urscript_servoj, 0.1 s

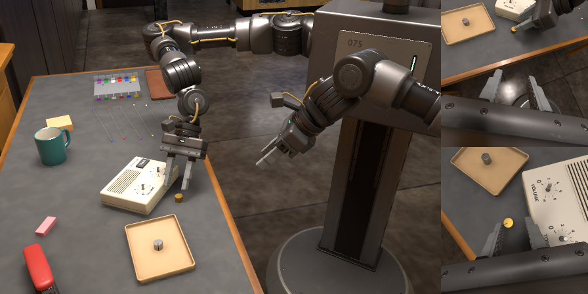R joints 73 72 -83 130 -54 -35 123, 496 -363 40, 61 13 -78, 19 -98 -1, 39. L joints 89 2 -77 108 -69 -14 -65, 441 -148 158, 14 -60 -78, -97 -24 0, 44. Torso joints 644. Camera 1144 158 654, -73 -44 -52, -51 86 0
servoj([1.2675, 1.2603, -1.4541, 2.2735, -0.9368, -0.6140, 2.1519]) # right
rq_move(166) # right
servoj([1.5577, 0.0421, -1.3383, 1.8809, -1.1971, -0.2521, -1.1318]) # left
rq_move(152) # left
set_torso([0.644])

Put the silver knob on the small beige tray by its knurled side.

servoj([1.2275, 1.3536, -1.4367, 2.2133, -0.8156, -0.4927, 1.9314]) # right
rq_move(162) # right
servoj([1.5580, 0.0397, -1.3391, 1.8774, -1.1971, -0.2518, -1.1332]) # left
